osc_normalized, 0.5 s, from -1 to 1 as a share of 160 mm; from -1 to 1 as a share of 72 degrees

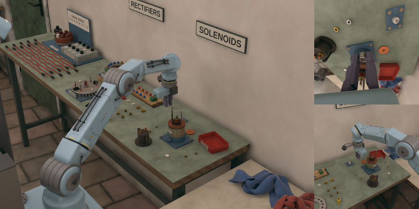R 696 188 133, -1 -1 -100, 100 0 -1, 13. Camera -399 -1164 1080, 53 70 -48, 79 -61 -1

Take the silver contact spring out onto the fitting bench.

[0.051, 0.162, -0.587, 0.000, 0.000, 0.000, 0.76]
